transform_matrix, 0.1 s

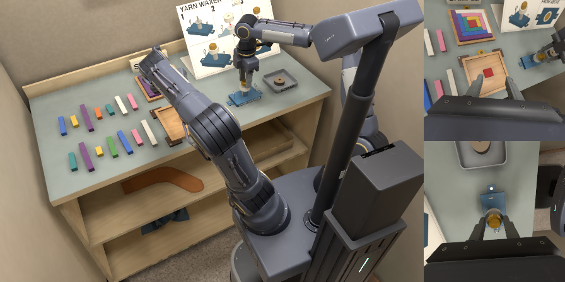R 507 6 934, 0 0 -100, -100 -5 0, 40. L 448 285 1028, 47 -33 -82, -31 -93 20, 50. Camera -449 482 1742, 65 -22 -73, -37 -93 -5
right matrix: 0.049 -0.999 0.002 0.507 -0.999 -0.049 0.001 0.006 -0.001 -0.002 -1.000 0.934; gripper: 0.040
left matrix: 0.826 -0.309 0.472 0.448 -0.158 -0.930 -0.333 0.285 0.541 0.201 -0.816 1.028; gripper: 0.050

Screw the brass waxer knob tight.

right matrix: 0.527 -0.850 0.007 0.507 -0.850 -0.527 -0.004 0.006 0.007 -0.004 -1.000 0.933
left matrix: 0.826 -0.309 0.472 0.448 -0.158 -0.930 -0.333 0.285 0.541 0.200 -0.817 1.028
